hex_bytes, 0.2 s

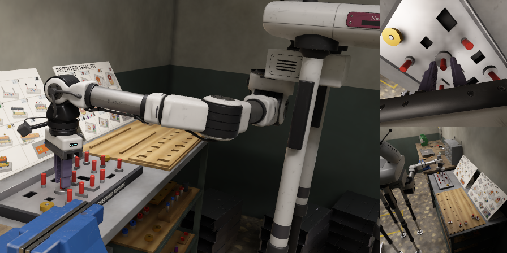R -277 377 841, 0 100 0, -66 0 75, 26. Camera 1294, 2 25 97, 100 -9 0

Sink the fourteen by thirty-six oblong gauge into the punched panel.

6F4871702800800800C2F
